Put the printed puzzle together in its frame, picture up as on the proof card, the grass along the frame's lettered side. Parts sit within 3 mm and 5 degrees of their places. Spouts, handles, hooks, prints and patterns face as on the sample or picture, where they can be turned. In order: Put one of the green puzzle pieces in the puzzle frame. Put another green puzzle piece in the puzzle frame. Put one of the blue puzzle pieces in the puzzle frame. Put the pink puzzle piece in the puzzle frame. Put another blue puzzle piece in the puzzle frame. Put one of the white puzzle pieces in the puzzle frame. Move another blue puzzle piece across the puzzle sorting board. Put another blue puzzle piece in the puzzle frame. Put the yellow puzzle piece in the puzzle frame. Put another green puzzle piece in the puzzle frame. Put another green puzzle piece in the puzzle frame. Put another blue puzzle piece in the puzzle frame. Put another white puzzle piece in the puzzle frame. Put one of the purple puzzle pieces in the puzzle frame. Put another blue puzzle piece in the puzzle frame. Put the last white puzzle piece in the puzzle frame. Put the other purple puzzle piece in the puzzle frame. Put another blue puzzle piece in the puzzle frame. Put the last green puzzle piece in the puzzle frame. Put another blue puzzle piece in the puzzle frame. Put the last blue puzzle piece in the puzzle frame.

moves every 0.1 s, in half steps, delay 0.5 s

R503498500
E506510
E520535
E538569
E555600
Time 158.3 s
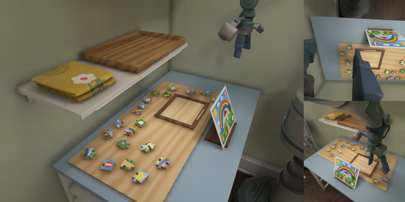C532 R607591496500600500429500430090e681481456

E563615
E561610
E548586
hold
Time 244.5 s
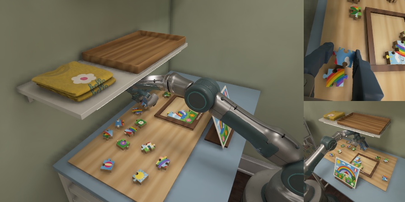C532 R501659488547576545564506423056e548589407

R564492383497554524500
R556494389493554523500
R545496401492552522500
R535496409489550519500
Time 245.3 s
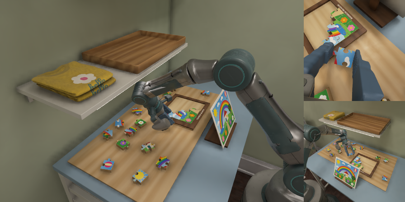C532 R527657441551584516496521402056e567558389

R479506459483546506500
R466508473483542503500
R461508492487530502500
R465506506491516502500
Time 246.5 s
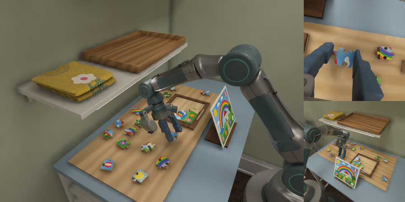C532 R522660421536588469435500424056e568559394

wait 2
R502512499501498502500
R503524497
R503526497500498503500
R502520499
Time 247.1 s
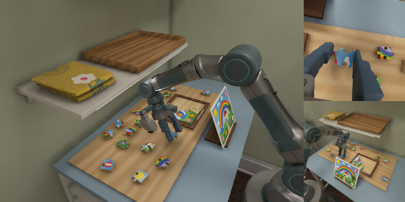C532 R522660421536588469436500424056e568559394

R503512500
R503508500
hold
hold
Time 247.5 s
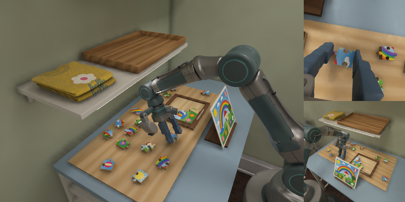C532 R522664421536588470436499423056e567560395

R502498499
hold
R502498499500500500510
hold
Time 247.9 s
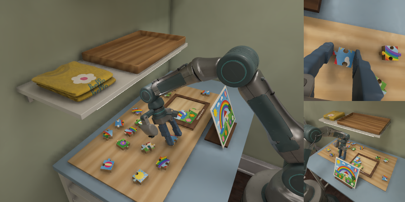C532 R522667421535588470437499423056e567561395

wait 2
R503496500
R502490499
R502482499
R502474499
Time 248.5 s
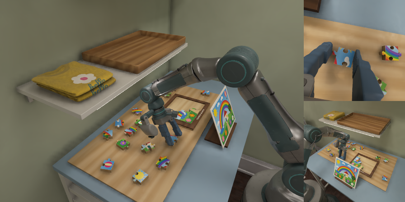C532 R522667421535588470437499423066e566561395

R501468502503504500500
R500470503513518503500
R499476508523536502500
R493482522534556504500
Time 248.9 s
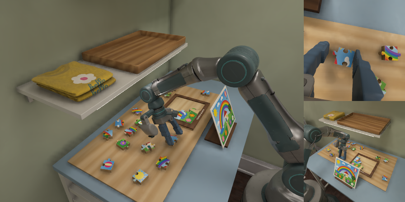C532 R522665421536588470437499423066e567560395

R485486538538572505500
R478488548539582508500
R475492555535586511500
R471494558531586514500
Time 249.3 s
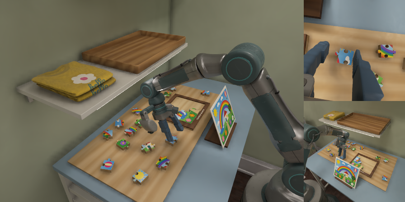C532 R521660422531591473427504432066e571556393

R471496560528586518500
R468498564524586520500
R468498566520588521500
R466500570514588525500
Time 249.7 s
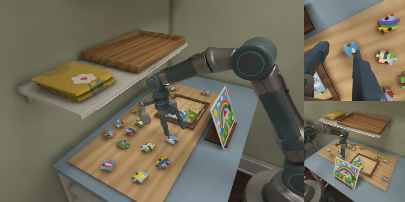C532 R517658431515598485402512483066e577552391

R462500571509586527500
R461502575505586528500
R458502577503586531500
R455502581499584532500
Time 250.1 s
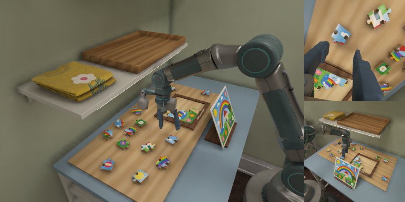C532 R510658445496600498411498545066e579551392

R451502583496584534500
R448504586492582535500
R446506589489580537500
R442506590485576535500
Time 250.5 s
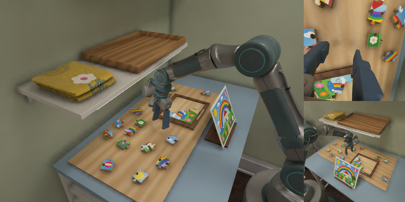C532 R501659462477597512464480591066e579553397

R441508587484570532500
R453506569487550522500
R467504543492528512500
R483498519498512505500
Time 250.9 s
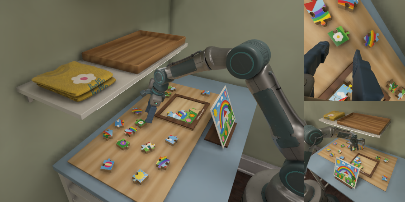C532 R491660478466592521517484597066e575560404

hold
hold
hold
hold
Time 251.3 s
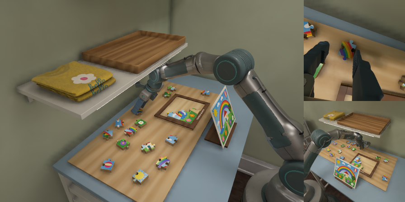C532 R482661493460588526553499585066e569569412

hold
R501498497
hold
hold
hold
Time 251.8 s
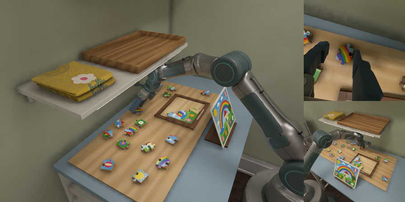C532 R481661494460587527555499584066e569570413

R502502499500500500491
R502506499
R502516499
R501520497
R501520497
R502510499
R502504499
hold
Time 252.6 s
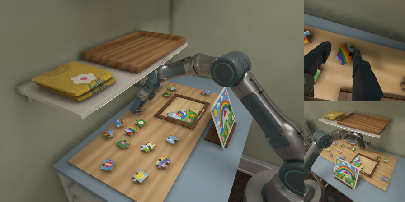C532 R481663494460587527555499584057e569571413

hold
hold
R502496499500500500460
R502496499500500500460
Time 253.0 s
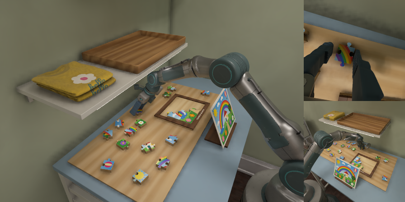C532 R481666494460587527555499584057e568572414

R502498499500500500460
R502498499500500500490
R502488499500500500490
R502470499500500500490
R508464497500494500500
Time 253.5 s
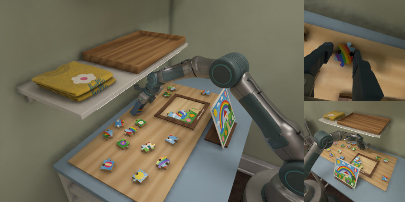C532 R481666494460588527555499584045e568572414

R518476495497484499500
R535490492493468497500
R551496489492452493500
R567492487492438493500
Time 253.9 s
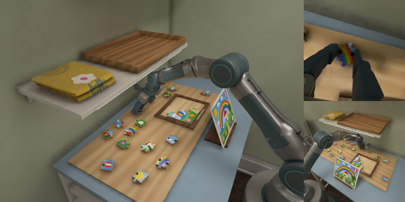C532 R481664494460588527555500584044e568571413

R576490485493430494500
R583488484493426496500
R589488484494422499500
R592488484496418502500
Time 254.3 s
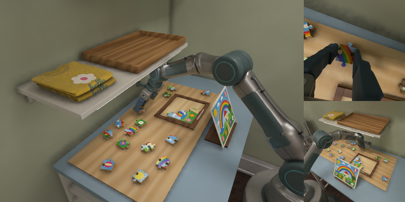C532 R487662492458589515536501593044e573569415

R595488483497414508500
R594490484497414510500
R590492487499416513500
R572496491500428510500
